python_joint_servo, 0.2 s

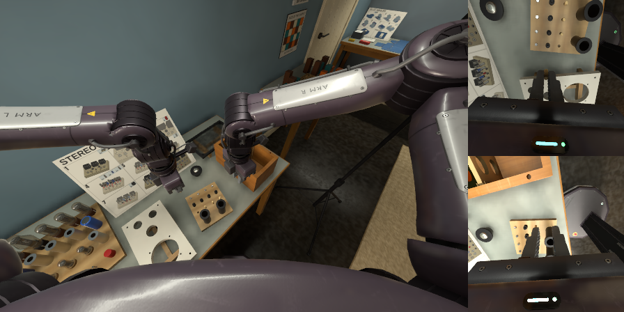R joints 113 13 -114 107 -66 16 55, 414 -14 1021, 0 0 -100, -80 -60 0, 20. L joints 115 51 -117 129 -74 7 108, 372 191 1024, 0 -1 -100, -84 -55 0, 7. Torso joints 804. Base. Head 0 52. Camera 131 1 1508, 61 0 -79, 0 -100 0
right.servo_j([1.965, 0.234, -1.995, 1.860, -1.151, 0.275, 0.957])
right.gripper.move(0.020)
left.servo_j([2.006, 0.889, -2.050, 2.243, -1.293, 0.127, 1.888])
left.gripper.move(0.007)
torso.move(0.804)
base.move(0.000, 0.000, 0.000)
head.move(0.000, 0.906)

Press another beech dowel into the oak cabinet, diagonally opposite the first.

right.servo_j([1.899, 0.094, -1.987, 1.751, -1.139, 0.255, 1.033])
left.servo_j([2.144, 0.949, -2.127, 2.181, -1.322, 0.221, 1.750])
left.gripper.move(0.000)
head.move(-0.003, 0.905)
